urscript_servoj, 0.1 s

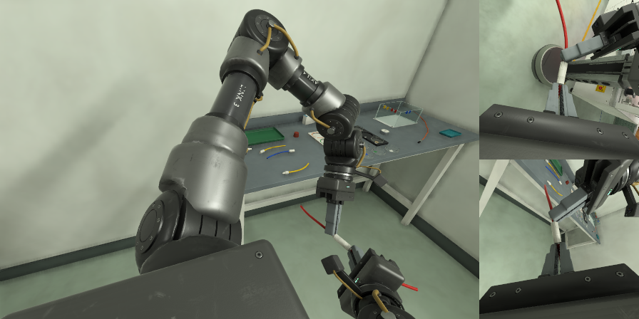R joints 71 -10 -89 111 -38 -69 -143, 400 257 144, 55 73 -41, 48 13 87, 6. L joints -42 131 18 115 -32 50 -96, 388 324 150, -33 -52 -78, -83 -23 50, 5. Torso joints 682. Camera 78 84 576, 26 78 -57, 95 -31 0
servoj([1.2421, -0.1754, -1.5499, 1.9372, -0.6649, -1.1972, -2.4878]) # right
rq_move(242) # right
servoj([-0.7264, 2.2922, 0.3190, 1.9986, -0.5515, 0.8779, -1.6695]) # left
rq_move(243) # left
set_torso([0.682])

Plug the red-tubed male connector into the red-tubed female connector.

servoj([1.2476, -0.1593, -1.5520, 1.9520, -0.6593, -1.1859, -2.4875]) # right
rq_move(254) # right
servoj([-0.7283, 2.2873, 0.3221, 1.9990, -0.5458, 0.8769, -1.6679]) # left
rq_move(255) # left
